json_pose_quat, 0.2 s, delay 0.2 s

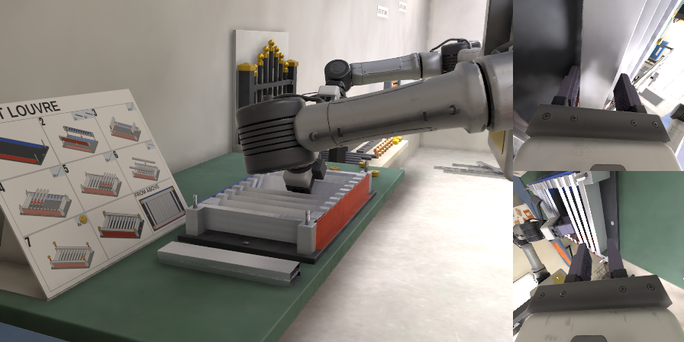R 464 -449 149, 8 70 -71, -8 -70 -71, 27. L 442 -186 53, -8 -70 -71, -8 -70 71, 55. Base. Camera 199 1008 365, 29 -93 -23, -95 -30 2
{"right": {"position": [0.464, -0.449, 0.149], "rotation": [0.381, -0.923, 0.053, -0.021], "gripper": 0.027}, "left": {"position": [0.442, -0.186, 0.053], "rotation": [0.383, 0.922, -0.053, -0.019], "gripper": 0.055}, "base": [0.000, 0.000, 0.000]}

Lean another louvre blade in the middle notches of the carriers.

{"right": {"position": [0.475, -0.358, 0.148], "rotation": [0.381, -0.923, 0.052, -0.021]}, "left": {"position": [0.447, -0.138, 0.104], "rotation": [0.331, 0.942, -0.049, -0.015], "gripper": 0.066}}
